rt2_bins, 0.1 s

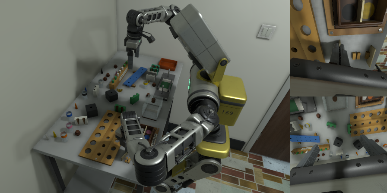R 396 -79 313, 0 0 -100, 0 100 0, 110. L 329 236 24, 0 0 -100, -94 35 0, 2. Base. Camera 179 792 833, 13 -76 -64, -97 -22 6

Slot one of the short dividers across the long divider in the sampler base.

0 128 128 128 128 128 128 0 127 127 138 128 128 119 255 128 128 128
